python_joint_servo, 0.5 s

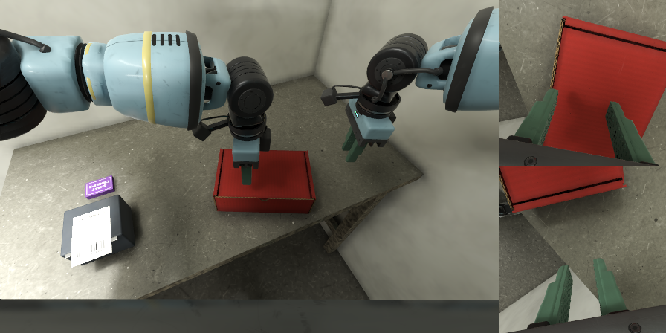R joints 133 39 -121 98 -75 71 -38, 519 -230 156, 0 1 -100, 100 -1 0, 25. L joints 121 11 -106 90 98 -76 -15, 484 6 136, 1 0 -100, 100 -3 1, 53. Torso joints 441. Base. Head 0 52. Camera 169 0 546, 62 0 -79, 0 -100 0
right.servo_j([2.321, 0.689, -2.109, 1.702, -1.316, 1.235, -0.661])
right.gripper.move(0.025)
left.servo_j([2.106, 0.197, -1.846, 1.565, 1.704, -1.329, -0.269])
left.gripper.move(0.053)
torso.move(0.441)
base.move(0.000, 0.000, 0.000)
head.move(0.001, 0.907)

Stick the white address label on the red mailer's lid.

right.servo_j([2.318, 0.689, -2.110, 1.699, -1.317, 1.233, -0.664])
left.servo_j([2.161, 0.389, -1.816, 1.639, 1.732, -1.398, -0.404])
left.gripper.move(0.036)
head.move(0.003, 0.905)
